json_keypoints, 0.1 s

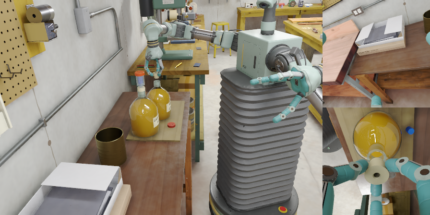R 542 -199 277, -4 -4 -100, 49 -87 1, 29, tips 0 -21 146, 20 11 146, -20 11 146. L 344 515 416, 97 -6 -25, -5 -100 7, 142, tips 0 82 147, 71 -41 147, -71 -41 147. Base. Camera 789 1138 740, -17 -88 -45, -97 22 -6
{"right": {"points": [547.8, -194.1, 396.4, 530.5, -177.3, 276.4, 554.4, -219.7, 276.9], "thumb": [0.0, -21.2, 146.3], "index": [20.0, 11.3, 146.2], "middle": [-19.7, 11.4, 146.1]}, "left": {"points": [228.2, 522.2, 445.7, 340.6, 434.1, 421.9, 347.9, 595.6, 410.4], "thumb": [0.0, 82.0, 146.6], "index": [71.1, -41.0, 146.5], "middle": [-71.1, -41.0, 146.5]}, "base": [0.0, 0.0, 0.000]}

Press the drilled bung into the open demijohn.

{"right": {"points": [547.3, -194.4, 390.9, 533.8, -184.4, 270.9, 550.5, -214.1, 271.3], "thumb": [0.0, -11.6, 142.2], "index": [7.3, 3.8, 140.2], "middle": [-7.3, 3.6, 140.2]}, "left": {"points": [228.0, 522.8, 445.5, 340.4, 434.6, 421.6, 347.7, 596.2, 410.2]}}
